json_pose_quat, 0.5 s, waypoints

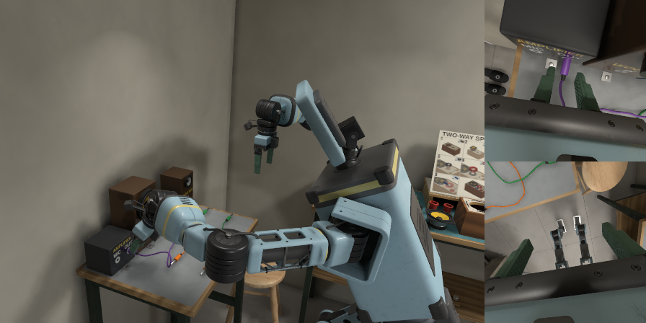R 429 -47 271, 0 0 -100, 0 -100 0, 110. L 683 365 73, 49 4 -87, 8 -100 0, 32. Camera 16 1095 742, 38 -86 -36, -90 -42 6
{"right": {"position": [0.429, -0.047, 0.271], "rotation": [0.000, -1.000, 0.000, 0.000], "gripper": 0.110}, "left": {"position": [0.683, 0.365, 0.073], "rotation": [0.009, -0.967, -0.039, -0.252], "gripper": 0.032}}

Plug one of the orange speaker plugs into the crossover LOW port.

{"left": {"position": [0.659, 0.343, 0.094], "rotation": [0.048, -0.947, -0.204, -0.243]}}
